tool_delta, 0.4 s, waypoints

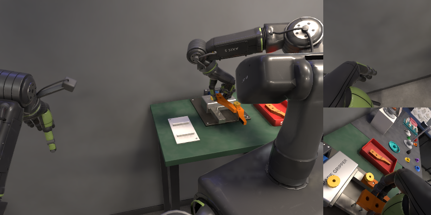R 202 418 742, -1 100 0, 98 1 19, 23, tips 15 27 124, 24 65 125, 7 64 126, -10 43 56, -22 42 51. L -332 363 477, 0 100 0, 46 0 -89, 96, tips 15 12 123, 21 -106 124, 4 -106 125, -13 -107 122, -28 -104 102. Base. Camera 545, -3 52 85, 100 6 0

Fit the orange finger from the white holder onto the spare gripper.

R501501523500500502486t502520494i499491497m499488495r500499500l501499500 L501501499500500500500 B500500500
